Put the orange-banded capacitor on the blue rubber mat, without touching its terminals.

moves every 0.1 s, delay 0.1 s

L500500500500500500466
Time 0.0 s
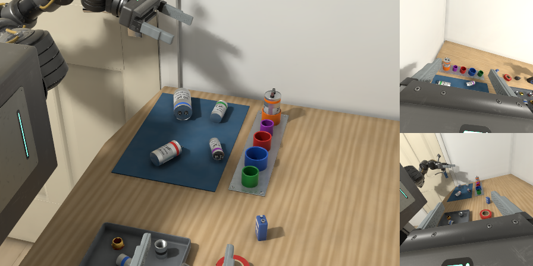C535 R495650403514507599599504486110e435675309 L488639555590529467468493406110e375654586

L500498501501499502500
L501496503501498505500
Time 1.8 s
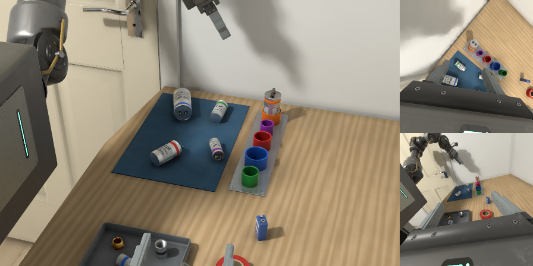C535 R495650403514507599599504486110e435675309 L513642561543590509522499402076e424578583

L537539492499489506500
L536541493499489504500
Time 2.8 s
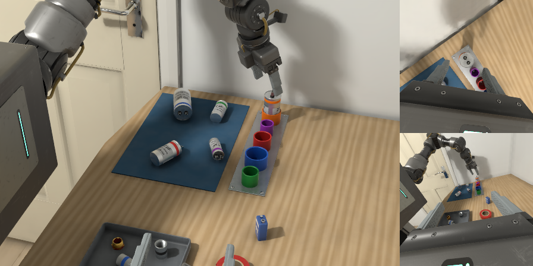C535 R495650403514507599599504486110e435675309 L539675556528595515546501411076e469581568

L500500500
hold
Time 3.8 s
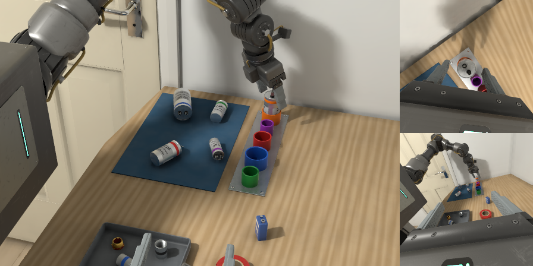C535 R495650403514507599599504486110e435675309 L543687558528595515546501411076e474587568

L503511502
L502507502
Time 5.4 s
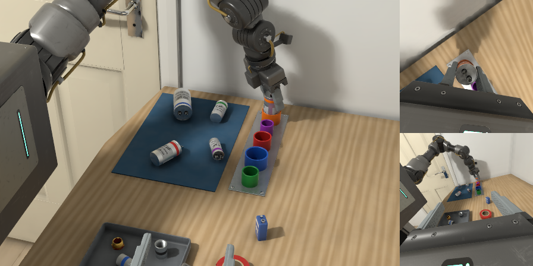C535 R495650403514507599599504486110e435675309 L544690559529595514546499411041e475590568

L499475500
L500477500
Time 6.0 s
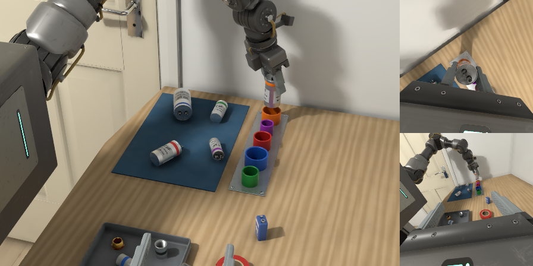C535 R495650403514507599599504486110e435675309 L544678559529595514546499411041e471584568

hold
hold
hold
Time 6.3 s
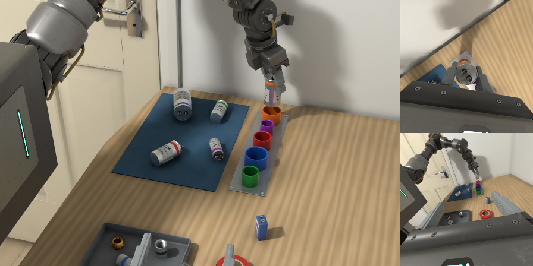C535 R495650403514507599599504486110e435675309 L544678559529595514546499411041e471584568

L491498497
L481496493
L468494489
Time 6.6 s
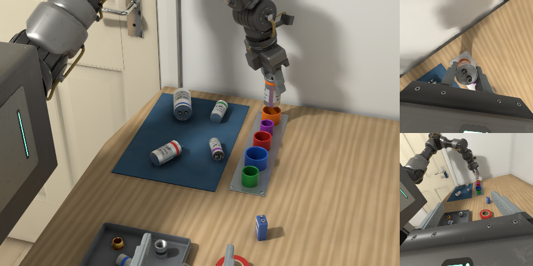C535 R495650403514507599599504486110e435675309 L543678558529595514546499411041e471583568

L458493486
L452495483
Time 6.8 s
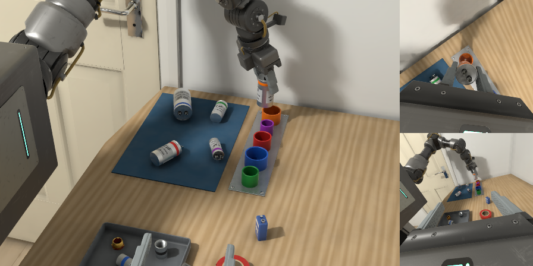C535 R495650403514507599599504486110e435675309 L537677556529594514546499411041e467582570

L450498482500499501500
L449500482
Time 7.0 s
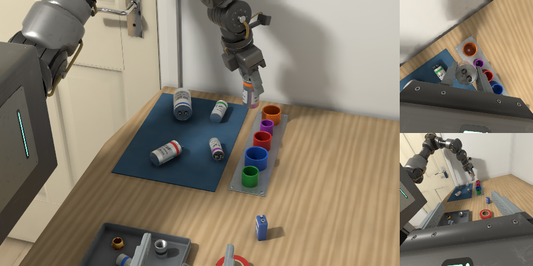C535 R495650403514507599599504486110e435675309 L528675553530594514546499411041e462581573

L451504483
L460516486
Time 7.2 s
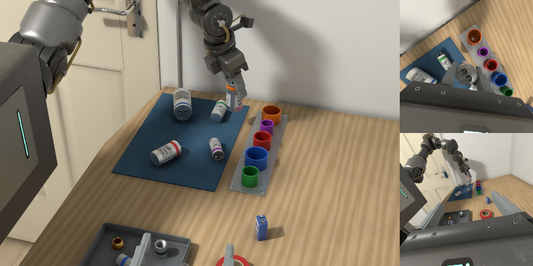C535 R495650403514507599599504486110e435675309 L518675549529594515547499411041e457580575

L471529491500499501500
L486533496
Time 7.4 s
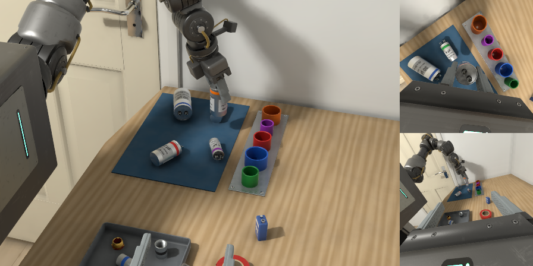C535 R495649403514507599599504486110e435675309 L509678546529594515547500412041e456580576

L495529499
L499520499
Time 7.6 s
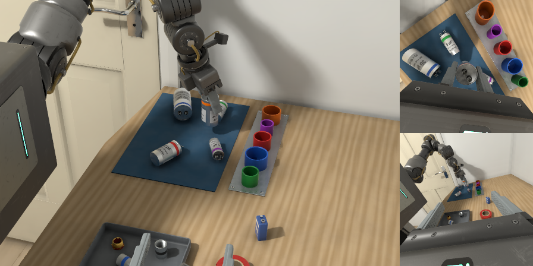C535 R495650403514507599599504486110e435675309 L505685545529595515547500412041e459583576

L499512499
L500505500
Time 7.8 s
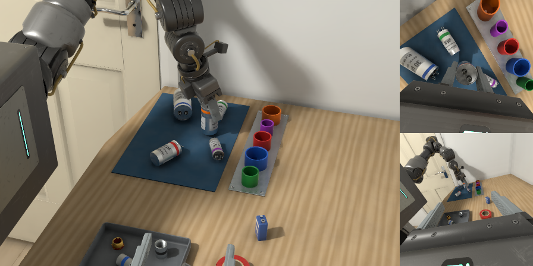C535 R495650403514507599599504486110e435675309 L505689545528595515547500412041e461586576

L500502500
L500500500
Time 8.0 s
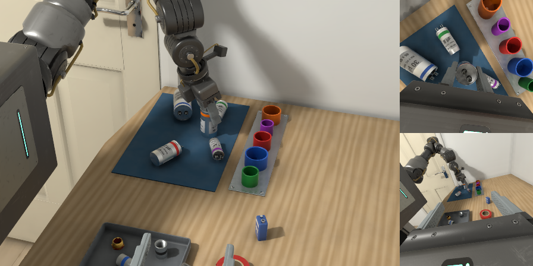C535 R495650403514507599599504486110e435675309 L505691545528595515547500412041e462587577

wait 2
L500500500500500500535
hold
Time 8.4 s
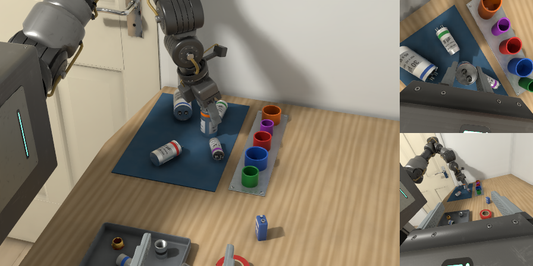C535 R495650403514507599599504486110e435675309 L505691545529595515547500412041e462587577

hold
hold
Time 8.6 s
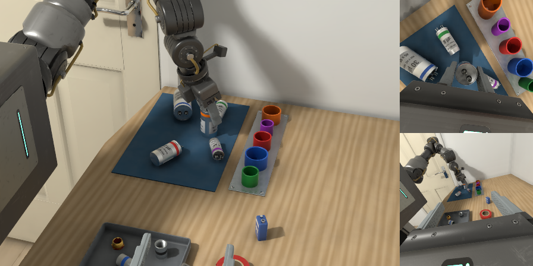C535 R495650403514507599599504486110e435675309 L505691545529595515547500412052e462587577

hold
hold
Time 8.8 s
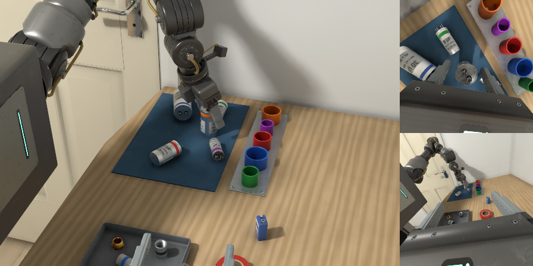C535 R495650403514507599599504486110e435675309 L505691545529595515547500412073e462587577

L499496500
L499488499
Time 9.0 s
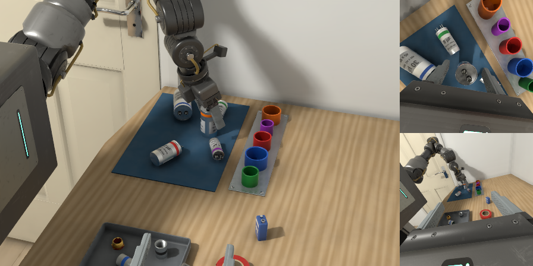C535 R495650403514507599599504486110e435675309 L505691545529595515547500412076e462587577

L497477498
L495466498
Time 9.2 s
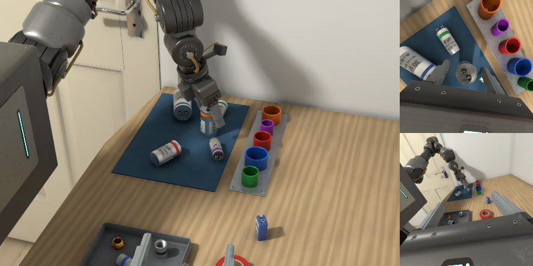C535 R495650403514507599599504486110e435675309 L505689545529595515547500412076e461586577

L494460497
L495459498
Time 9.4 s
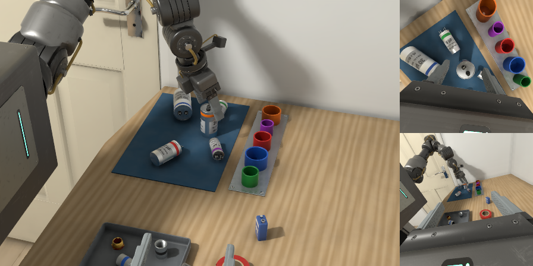C535 R495650403514507599599504486110e435675309 L504685544529595515547500412076e457582576

L496465498
L497474498
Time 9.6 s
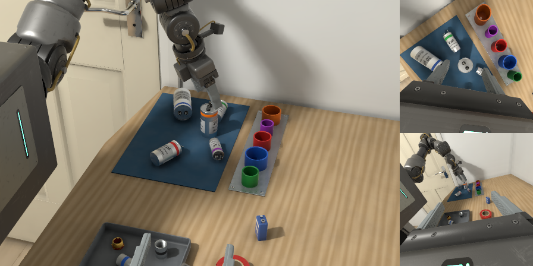C535 R495650403514507599599504486110e435675309 L503674544529595515547500412076e452577575

L498485499
hold
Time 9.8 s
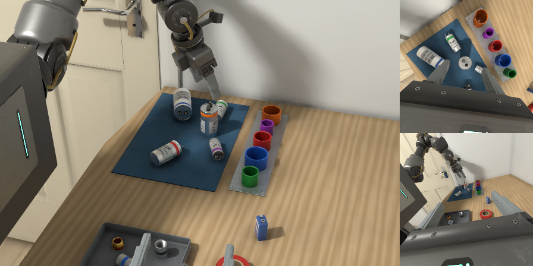C535 R495650403514507599599504486110e435675309 L502668543529595515547500412076e448573574

hold
hold
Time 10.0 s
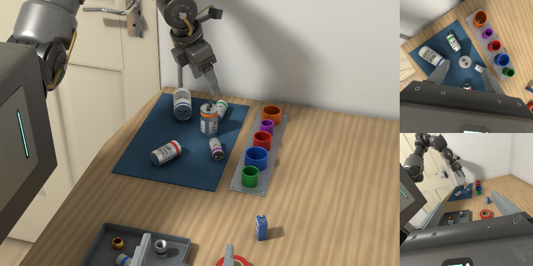C535 R495650403514507599599504486110e435675309 L502667543529595515547500412076e447573574

hold
hold
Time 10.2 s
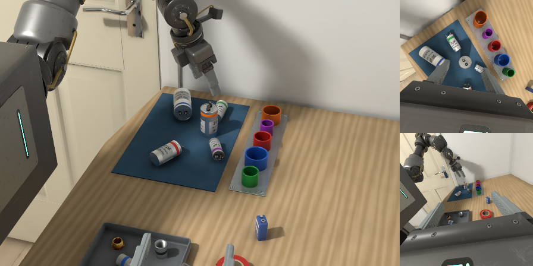C535 R495650403514507599599504486110e435675309 L502667543529595515547500412076e447573574

hold
hold
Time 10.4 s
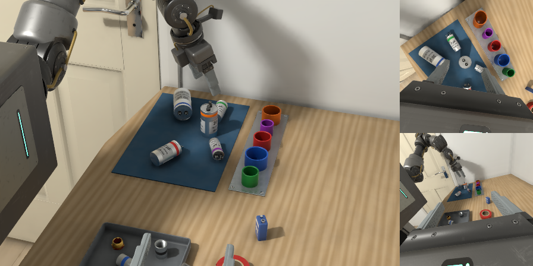C535 R495650403514507599599504486110e435675309 L502667543529595515547500412076e447573574

hold
hold
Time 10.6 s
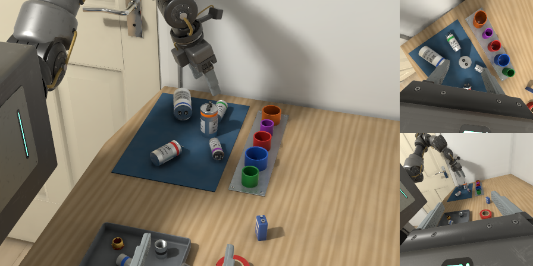C535 R495650403514507599599504486110e435675309 L502667543529595515547500412076e447573574

hold
hold
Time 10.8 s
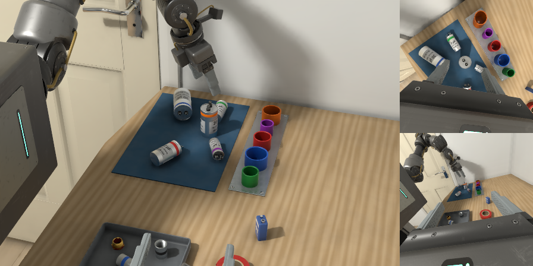C535 R495650403514507599599504486110e435675309 L502667543529595515547500412076e447573574

done
